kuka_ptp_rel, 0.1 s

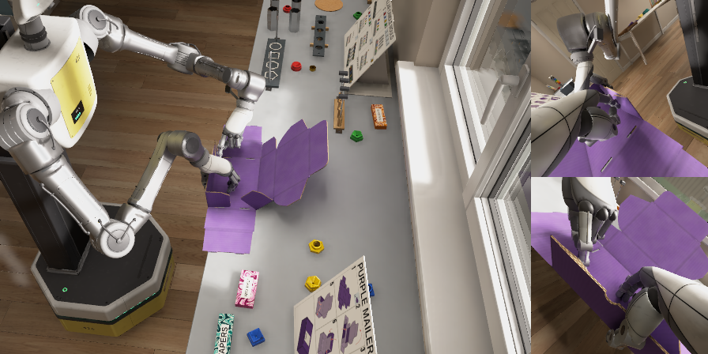R joints 28 20 -49 119 12 -96 49, 535 -36 802, -9 -2 -100, 96 25 -9, 60, tips 12 12 134, 25 88 135, 6 88 135, -11 83 132. L joints 37 37 -32 103 90 -86 -55, 555 120 820, -3 -10 -99, 31 95 -10, 0, tips 27 -85 102, 31 -119 131, 5 -43 70, -10 -40 64. Torso joints 691. Base. Camera 784 -1111 2056, -6 67 -74, 99 11 2

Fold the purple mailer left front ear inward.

R: GRIP(58.4)
L: PTP_REL {A1 -1.46, A2 0.16, A3 1.77, A4 -0.81, A5 0.89, A6 1.62, A7 -0.48}
